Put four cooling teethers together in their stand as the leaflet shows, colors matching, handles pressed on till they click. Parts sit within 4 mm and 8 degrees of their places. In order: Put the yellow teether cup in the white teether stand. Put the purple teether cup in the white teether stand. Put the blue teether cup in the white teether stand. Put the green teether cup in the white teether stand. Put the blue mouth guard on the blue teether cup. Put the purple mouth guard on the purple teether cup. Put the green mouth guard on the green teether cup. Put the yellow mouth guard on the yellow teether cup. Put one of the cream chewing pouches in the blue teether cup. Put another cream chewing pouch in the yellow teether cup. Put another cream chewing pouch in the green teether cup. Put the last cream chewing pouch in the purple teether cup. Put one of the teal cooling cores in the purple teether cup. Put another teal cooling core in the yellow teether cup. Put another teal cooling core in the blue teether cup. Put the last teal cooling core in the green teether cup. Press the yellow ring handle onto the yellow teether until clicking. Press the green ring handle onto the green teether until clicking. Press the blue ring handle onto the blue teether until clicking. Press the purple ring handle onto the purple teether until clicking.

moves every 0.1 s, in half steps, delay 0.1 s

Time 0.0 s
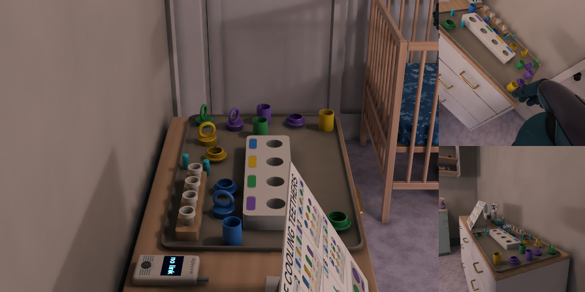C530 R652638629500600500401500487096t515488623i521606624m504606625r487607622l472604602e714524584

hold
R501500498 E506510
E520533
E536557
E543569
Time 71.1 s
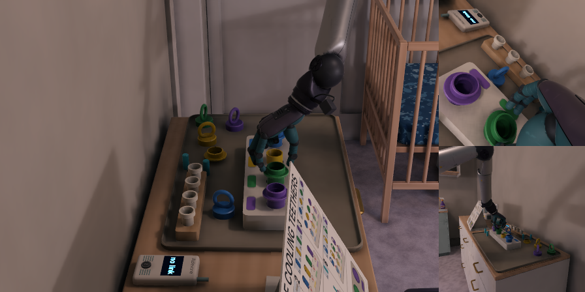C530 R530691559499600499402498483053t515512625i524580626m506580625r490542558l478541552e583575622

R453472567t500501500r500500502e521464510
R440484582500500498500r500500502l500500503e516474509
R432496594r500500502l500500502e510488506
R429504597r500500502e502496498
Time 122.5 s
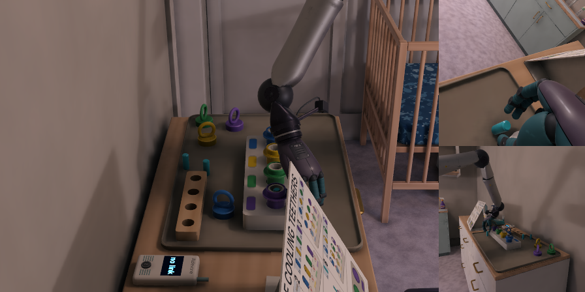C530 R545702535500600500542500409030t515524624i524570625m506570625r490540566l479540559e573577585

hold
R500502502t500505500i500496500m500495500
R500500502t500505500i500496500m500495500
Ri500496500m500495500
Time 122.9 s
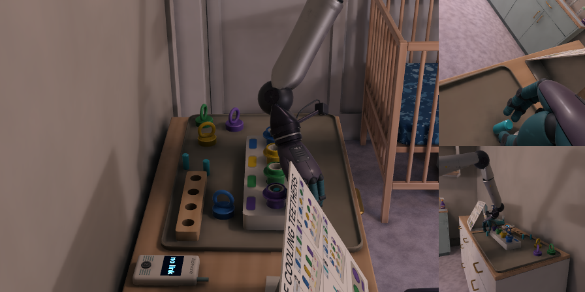C530 R545703535500600500542500409021t515529624i524566625m506565625r490540566l479540559e573579585

Rt500504500i500496500m500495500
Rt500504500i500495500m500495500
Rt500505500i500495500m500495500
Rt499500500i500495500m500499500
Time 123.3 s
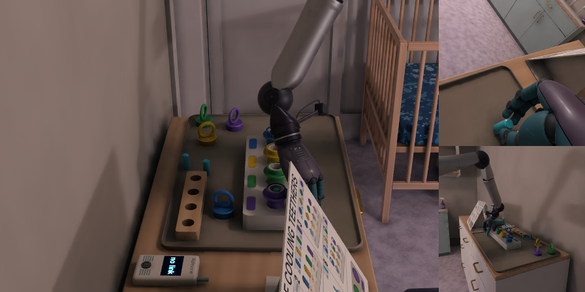C530 R545703535500600500541500409011t515533625i524560625m506559626r490540566l479540559e573579585

Ri500495500
Rt500506498i500499499m500497498
Rt501512497i499498499m500495498r500501498l500500498
R502496502t502513497m500494498r500500497
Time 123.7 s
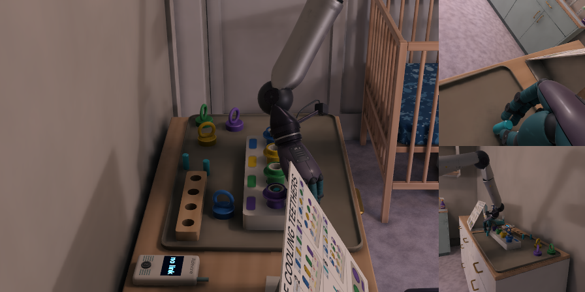C530 R545703535500600500541500409010t515533625i524558625m506558625r490540566l479540559e573579585

R502484502t501511497i499496499l500500497
R503468503500504500500i499495498r500500497
R500444508500516500500r500500497l501501498
R497424517500526500500l501501498
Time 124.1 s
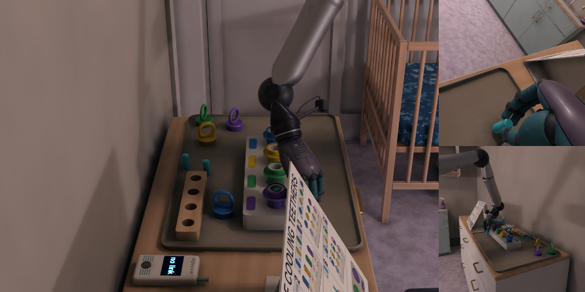C530 R545701535500600500541500409008t516535625i524559626m507558626r490540563l479540556e574577585

R493408534500536500500m499494497r500500497l500501498e537416531
R489404554500542500500e545412539
R481412576500548500500r500501497l500500498e547420549
R477426591500548500500t501512496i499494498l500501498e545434556
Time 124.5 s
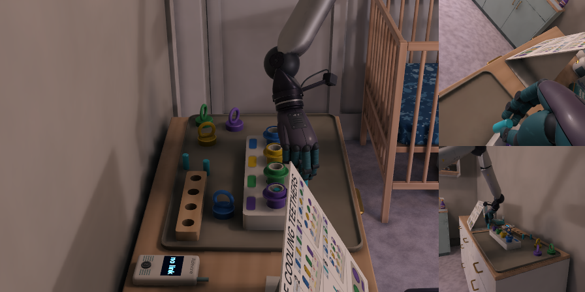C530 R544684541500600500519500402008t516535625i524559625m506557625r490540559l479541554e580563590

R471446604500548500500t501513496m500493497r500501498e539452559
R471462613500548500500l500501498e535466558
R470478617500548500500t501511497m500494498r500501499e529480557
R470490617500546500500t500509497i499495498m500495498e522490555
